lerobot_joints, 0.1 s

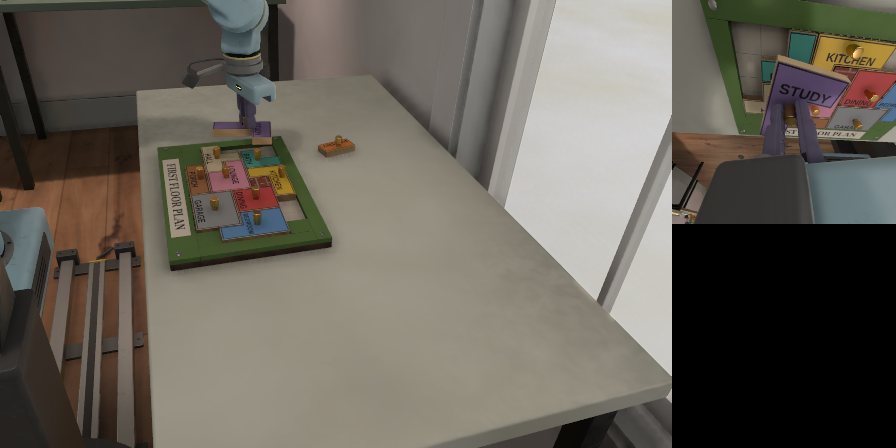R joints 28 47 -51 104 28 61 -45, 300 -446 109, -1 -1 -100, -95 -32 2, 12. Torso joints 526. Base. Camera -656 -313 537, 78 -26 -57, -29 -96 4
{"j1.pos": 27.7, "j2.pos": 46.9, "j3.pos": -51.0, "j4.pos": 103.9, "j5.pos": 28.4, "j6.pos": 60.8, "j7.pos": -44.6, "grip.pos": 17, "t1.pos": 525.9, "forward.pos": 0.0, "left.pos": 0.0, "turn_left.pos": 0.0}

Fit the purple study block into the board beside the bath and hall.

{"j1.pos": 27.6, "j2.pos": 48.5, "j3.pos": -49.1, "j4.pos": 99.3, "j5.pos": 27.5, "j6.pos": 62.3, "j7.pos": -46.5, "grip.pos": 0, "t1.pos": 526.9, "forward.pos": -0.1, "left.pos": 0.0, "turn_left.pos": 0.0}
